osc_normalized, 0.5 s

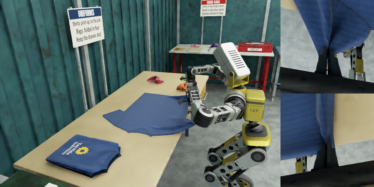R 384 -234 885, -4 0 -100, -2 -100 0, 3. L 292 206 885, -3 1 -100, -2 -100 -1, 5. Base. Camera 90 1535 1620, 37 -85 -37, -93 -37 -5

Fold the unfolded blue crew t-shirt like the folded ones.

[-0.274, 0.007, 0.064, 0.003, 0.226, -0.001, 0.98, -0.274, 0.010, 0.061, 0.002, 0.228, -0.001, 1.00, 0.000, 0.000, 0.000]
